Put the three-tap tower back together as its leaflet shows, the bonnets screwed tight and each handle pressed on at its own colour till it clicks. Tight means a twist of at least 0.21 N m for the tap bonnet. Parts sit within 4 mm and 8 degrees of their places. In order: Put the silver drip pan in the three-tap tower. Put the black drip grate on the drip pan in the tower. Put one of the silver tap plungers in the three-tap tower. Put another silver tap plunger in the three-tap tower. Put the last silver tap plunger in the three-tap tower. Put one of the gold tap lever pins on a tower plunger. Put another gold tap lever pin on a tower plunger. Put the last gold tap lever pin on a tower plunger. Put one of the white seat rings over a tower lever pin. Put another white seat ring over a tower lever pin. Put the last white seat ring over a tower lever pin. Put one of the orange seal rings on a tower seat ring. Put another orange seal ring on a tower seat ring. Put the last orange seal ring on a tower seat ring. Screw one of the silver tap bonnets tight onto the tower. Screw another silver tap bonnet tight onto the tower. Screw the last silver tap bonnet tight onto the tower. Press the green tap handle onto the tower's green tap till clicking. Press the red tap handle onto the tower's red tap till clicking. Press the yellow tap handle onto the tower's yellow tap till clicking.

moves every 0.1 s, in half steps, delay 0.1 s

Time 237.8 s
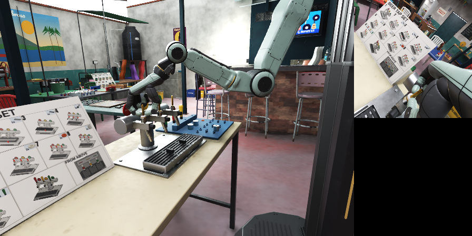C515 R466548437496600500401496510003t522539629i524569631m508553578r486551569e578523454

hold
Rt500498500i500502500
Rt500498500i500502500
Rt500495500i499507500m500499504r500499503
Rt500497500i499506499m500500507r500499506
Rt500499500m500500507r500499507
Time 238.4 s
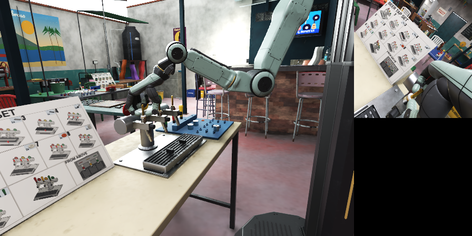C515 R466548437496600500401496510010t522535629i524575631m508552581r486549572e578523454

Rt500501500m500500506r500499506
Rm500500504
Rm500500503r500500502
hold
hold
R500484500t500501500i500499500
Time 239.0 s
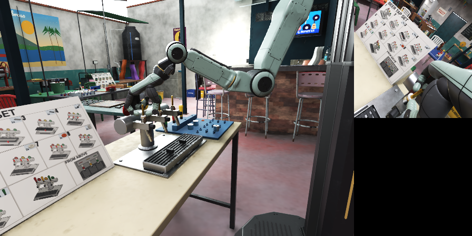C515 R466548437496600500401496510011t522535629i523577631m508552589r487548579e578523454

R500470500
R500458502
R503454506
R508454517502496500500
R515460535504490500500
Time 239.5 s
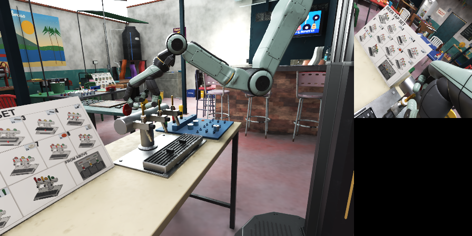C515 R467540437496600500401496510010t522536629i523576631m508552589r487548580e575522453

R526470558506484499500
R534478575508482501500
R537484589510478501500
R541488594512476501500
R541490594512476503500
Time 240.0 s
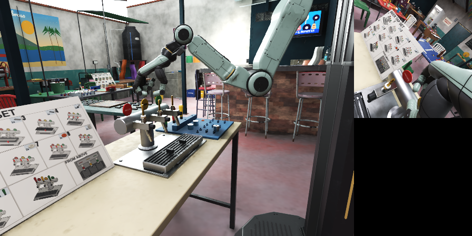C515 R474532454494600506400495495010t522536629i523576631m508552589r487548580e578524460

R541494594512476503500
R540504595512476503500
R539516593512474503500
R539528591513472505500
R537538589513472505500
